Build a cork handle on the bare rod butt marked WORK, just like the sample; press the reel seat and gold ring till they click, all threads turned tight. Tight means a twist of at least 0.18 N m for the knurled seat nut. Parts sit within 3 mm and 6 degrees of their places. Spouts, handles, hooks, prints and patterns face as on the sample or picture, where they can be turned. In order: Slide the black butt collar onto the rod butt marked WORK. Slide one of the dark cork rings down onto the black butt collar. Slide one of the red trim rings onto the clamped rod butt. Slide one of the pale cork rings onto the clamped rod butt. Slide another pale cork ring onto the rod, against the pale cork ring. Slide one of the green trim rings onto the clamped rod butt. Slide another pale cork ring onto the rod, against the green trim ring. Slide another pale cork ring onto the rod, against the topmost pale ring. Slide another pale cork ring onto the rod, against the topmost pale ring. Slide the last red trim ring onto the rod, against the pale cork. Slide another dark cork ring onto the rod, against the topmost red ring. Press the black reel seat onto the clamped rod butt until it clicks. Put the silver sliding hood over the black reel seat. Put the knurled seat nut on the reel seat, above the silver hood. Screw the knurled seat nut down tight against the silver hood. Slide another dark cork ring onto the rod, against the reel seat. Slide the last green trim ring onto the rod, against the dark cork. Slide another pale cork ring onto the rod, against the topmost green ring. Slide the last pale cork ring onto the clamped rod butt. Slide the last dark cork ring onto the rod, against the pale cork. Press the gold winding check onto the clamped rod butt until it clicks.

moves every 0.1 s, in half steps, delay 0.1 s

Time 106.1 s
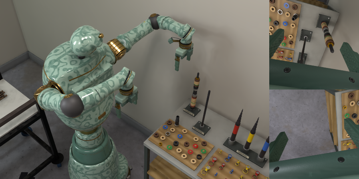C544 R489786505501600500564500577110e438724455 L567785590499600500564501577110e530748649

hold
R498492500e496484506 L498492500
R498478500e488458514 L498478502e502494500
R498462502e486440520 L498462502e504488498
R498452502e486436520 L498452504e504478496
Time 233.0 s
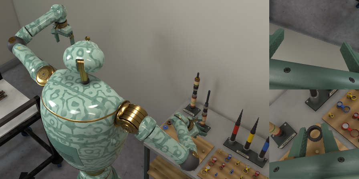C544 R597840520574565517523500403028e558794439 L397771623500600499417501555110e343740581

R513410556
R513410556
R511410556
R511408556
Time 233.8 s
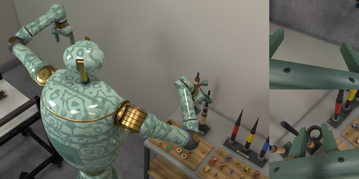C544 R602800544574565517522500403028e562793468 L397771623500600499417501555110e343740581

R513454558
R511486556
R507510540
R504520520
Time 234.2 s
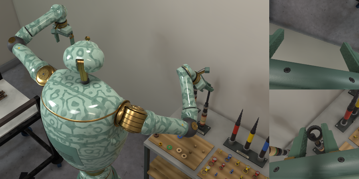C544 R605795555574565517522500402028e561789480 L397771623500600499417501555110e343740581

R502516506
hold
hold
hold
hold
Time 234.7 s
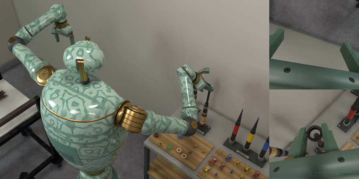C544 R605797556574565517522500403028e561789480 L397771623500600499417501555110e343740581

R500502498
hold
hold
hold
R500506500
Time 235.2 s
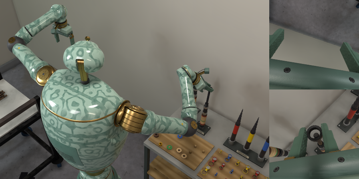C544 R605798556574565517522500403028e561789479 L397771623500600499417501555110e343740581

R502516500
R502530500
R502544500
R500564498
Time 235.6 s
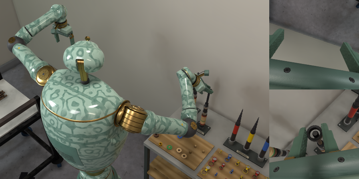C544 R606804556574565517522500402028e561791478 L397771623500600499417501555110e343740581

R498578498
R500574500
R500562500500500500500
R498544498
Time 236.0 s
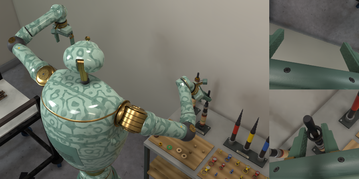C544 R606820556575565517522500402028e559794476 L397771623500600499417501555110e343740581

R498528498
R498514498
hold
hold
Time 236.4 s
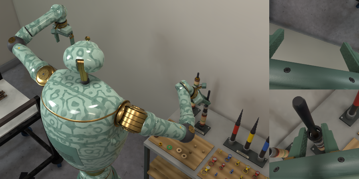C544 R605824556574565517522500402028e558795475 L397771623500600499417501555110e343740581

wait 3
R500498500
hold
R500498500
hold
hold
R500502498
R498506498
R498512498
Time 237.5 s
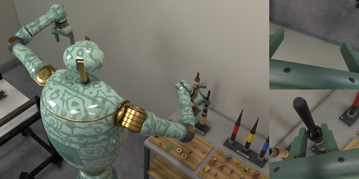C544 R605824556574565517522500402028e558795475 L397771623500600499417501555110e343740581

R498514498
hold
R500502500
hold
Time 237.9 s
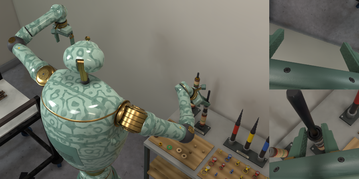C544 R605827556574565517522500402028e558796475 L397771623500600499417501555110e343740581

hold
R500508498
R500518498
hold
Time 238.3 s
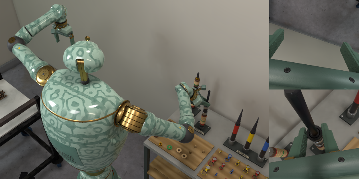C544 R605828556575564517522500402028e558796475 L397771623500600499417501555110e343740581

R498506498
hold
hold
R498506498500500500512
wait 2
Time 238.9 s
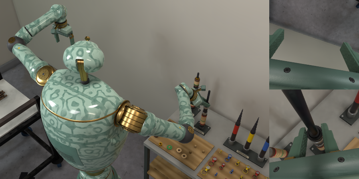C544 R605829556575564517522500402040e557797475 L397771623500600499417501555110e343740581

hold
R500498500502498494500
R502498500506496482500
R500498498508496474500
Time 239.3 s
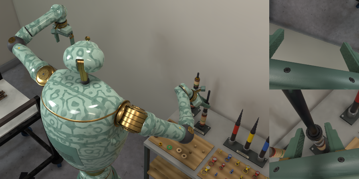C544 R605829556577561518523500403040e557797474 L397771623500600499417501555110e343740581

R498498498510494470500
R500500500510494470500
R500498500510494470500
R498498500510494472500
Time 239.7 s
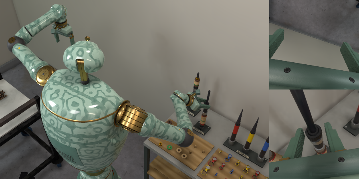C544 R605829556588541525527501404040e556799470 L397771623500600499417501555110e343740581

R498498498508494472500
R498498498508494470493
R496498498510492470500
R496498498510492470500
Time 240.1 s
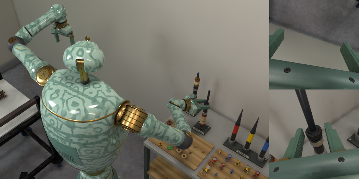C544 R605829556593520531531501405033e555801469 L397771623500600499417501555110e343740581

R496498498510494470500
R496498500508496478500
hold
hold
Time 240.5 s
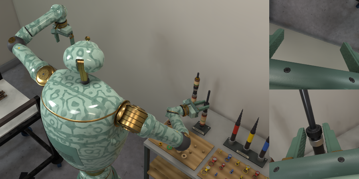C544 R604829556594500535535500406033e553803469 L397771623500600499417501555110e343740581

hold
R502498494
R508498490
R530500502
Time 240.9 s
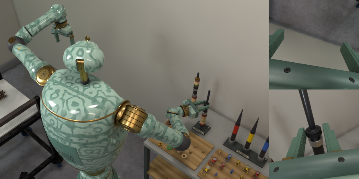C544 R604828555593501536536500407034e554803468 L397771623500600499417501555110e343740581

R558500513
R572498519
R568498519
R540500521
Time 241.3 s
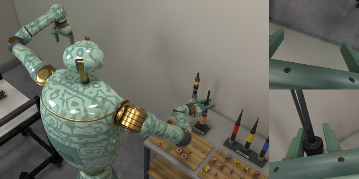C544 R617829560593501536536500407034e555799475 L397771623500600499417501555110e343740581

R506500518
R468500502
R442500485
R430498479e496514468
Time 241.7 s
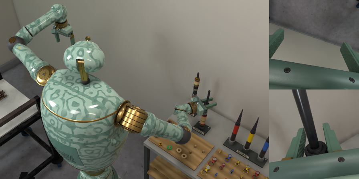C544 R613829560594501535535500406034e554801474 L398770623500600499417501555110e343740581

R434498479
R460500477
R494500480
R530500496
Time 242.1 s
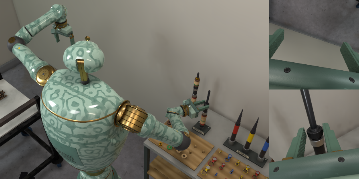C544 R604829556593501536536500407034e554802469 L397771623500600499417501555110e343739581

R556500513
R570500519
R568498521
R540498521
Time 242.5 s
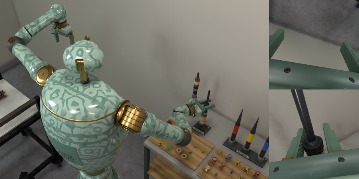C544 R617829560593501536536500407034e555799475 L397771623500600499417501555110e343739581

R506500518
R468500502
R442500487
R430500479
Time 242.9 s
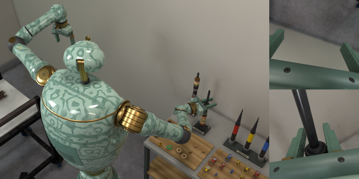C544 R613829560594501535535500406034e554801475 L397770623500600499417501555110e343739581

R432498479
R460498479
R494500480
R530502494
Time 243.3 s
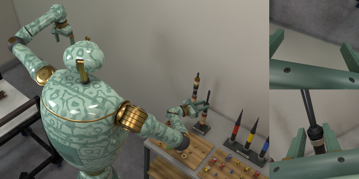C544 R605829556593501535535500407034e553803469 L397771623500600499417501555110e343739581

R556502513
R570500519
R568498521
R540500521
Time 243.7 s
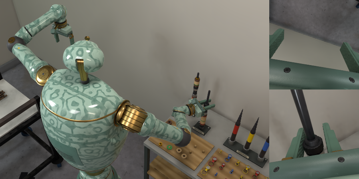C544 R617830560593501536536500407034e554800475 L397771623500600499417501555110e343739581

R506500518e498494526
R468498502
R442498487
R430498479
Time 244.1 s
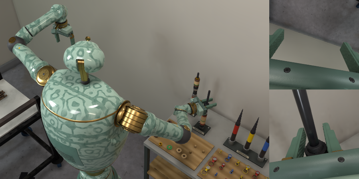C544 R613830560594501535535500406034e554801475 L398770623500600499417501555110e343740581

R432498477
R460500477
R494500480
R532500496
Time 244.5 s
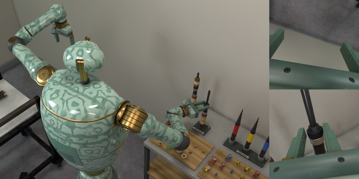C544 R604830555593501536536500407034e553803469 L397771623500600499417501555110e343740581

R556500513
R570500521
R568500521
R538500521
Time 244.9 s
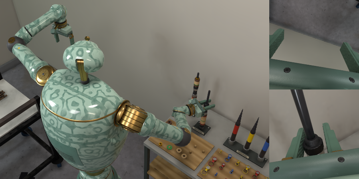C544 R617830560593500536536500407034e554800476 L397771623500600499417501555110e343740581

R504500518
R468500502
R444498487
R430500479e496516466
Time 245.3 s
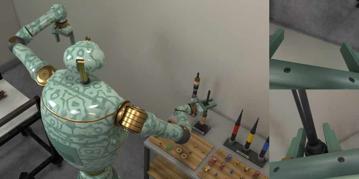C544 R613830560594501535535500406034e553801475 L398770623500600499417501555110e343740581

R432498477e494514468
R458500479
R494500480
R532500496500500498500
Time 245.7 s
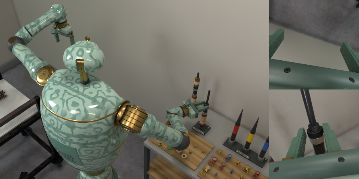C544 R604830555594501535535500406034e553803469 L397771623500600499417501555110e343739581

R556500513
R570500519
R568500521
R542500521
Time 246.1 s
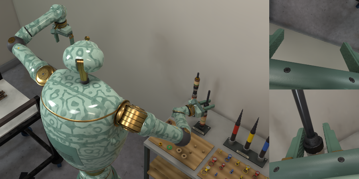C544 R616830560593500536536500407034e554800476 L397771623500600499417501555110e343739581

R510498520
R470498504
R448498487
R456500483
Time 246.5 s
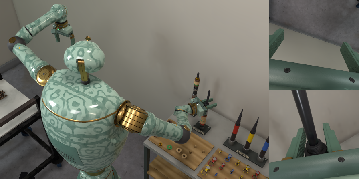C544 R614830560594500535535500406034e553801475 L398770623500600499417501555110e343739581

R482498486
hold
hold
R500502498500500500467
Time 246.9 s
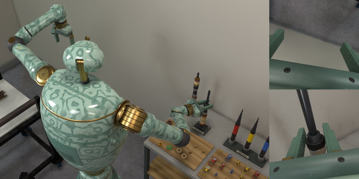C544 R611830559593500536536500407033e553801473 L397771623500600499417501555110e343739581

R500500498
hold
hold
R500498500500502500500
R502498496500514500500
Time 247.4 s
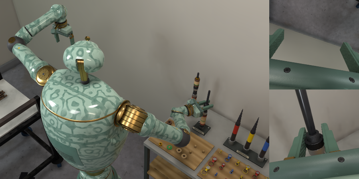C544 R611830559594500535535500406029e553802473 L397771623500600499417501555110e343739581

R502498492500526500500
R502498490500534500500
R502498490500538498500
R500498490500536498500
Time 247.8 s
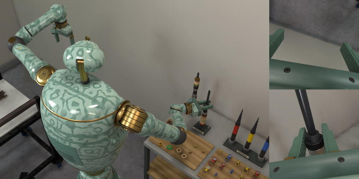C544 R612830557599500517517500401028e547805483 L397771623500600499417501555110e343739581

R500498490500534500500
R498498494500522500500
R500498498500510500500
R500498498
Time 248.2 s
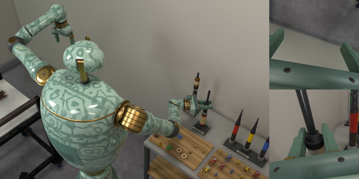C544 R612831556600500499499500400029e542805490 L397771623500600499417501555110e343739581

hold
R500498498500502500513
hold
hold
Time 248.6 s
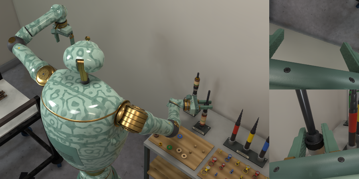C544 R612830556600500499499500400042e542805490 L397771623500600499417501555110e343739581

R500498500500502500500
R494498500
R470498500
R446500499500500502500
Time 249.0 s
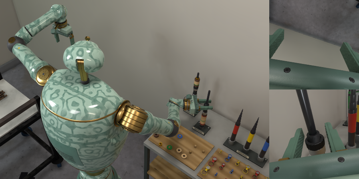C544 R611830556600500498498500400042e541806490 L397771623500600499417501555110e343739581

R438500499500500512500e490518482
R438502501500500520500
R436516505500498524500
R432536509500496526500
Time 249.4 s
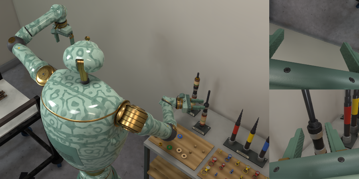C544 R597831556599511499499500400042e538810486 L397771623500600499417501555110e343739581

R430554513500492526500
R430568515498488526500
R430574517498488526500
R430576517498488526500
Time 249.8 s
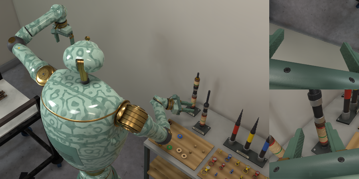C544 R582844559595530505506500400042e531814485 L397771623500600499417501555110e343739581

R430576517498488526500
R430578517496488526500
R430574517496486526500
R432572517496486528500e484502510
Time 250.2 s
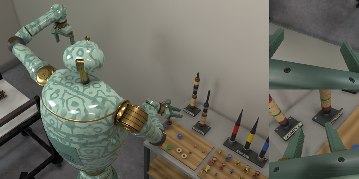C544 R567861564587548513515500401042e524817487 L397771623500600499417501555110e343739581

R446560513494490526500e490500512
R462542511494494524500
R480522506496496516500
hold
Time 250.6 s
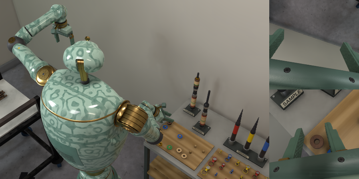C544 R556873567576563516522500402042e522817489 L397771623500600499417501555110e343740581

hold
hold
R502518498
R502534496
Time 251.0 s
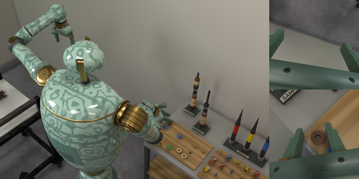C544 R556874567575564517522500402042e522816489 L397771623500600499417501555110e343740581

R500536496
R498530498
R500518498
hold
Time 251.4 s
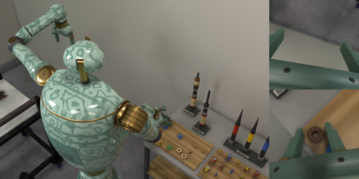C544 R556881566575564517522500402042e521816491 L397771623500600499417501555110e343740581

hold
R500500500500500500480
hold
hold
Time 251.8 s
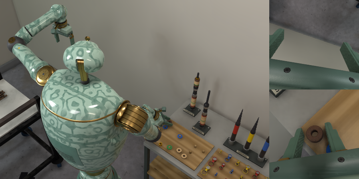C544 R556881566575564517522500402031e520816492 L397771623500600499417501555110e343740581

hold
R500494498
R500472498
R502448498
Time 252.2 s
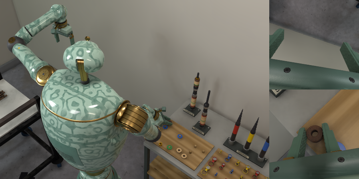C544 R556880566575564517522500402031e521816490 L397771623500600499417501555110e343740581

R516424498
R528408496
R540404491
R548406489500502500500
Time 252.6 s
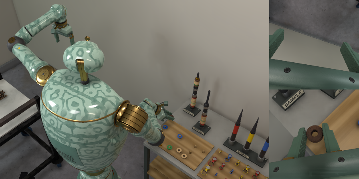C544 R560863565574565517523500403031e527817484 L397771623500600499417501555110e343740581

R550406491
R550406491e536484492
R550408489
R552408489
